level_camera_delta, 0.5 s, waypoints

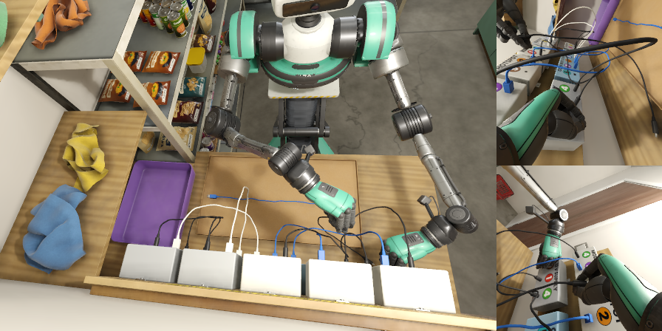R 137 666 123, 15 75 -64, 88 -40 -26, 0, tips 15 41 124, 17 52 126, 6 45 65, -10 42 58, -22 41 52. L 279 835 51, -22 81 -54, 97 25 -1, 0, tips 15 -41 124, 17 -53 125, 6 -44 68, -10 -42 60, -22 -40 54. Base. Camera 1034, -13 90 41, 99 14 0

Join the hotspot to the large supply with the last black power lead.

R484518577527529506501t502513495i502487494m500500498r499501498l501501499 L500500500500500500501t501497499i500503499m500500499r500500500l500500500 B500500500
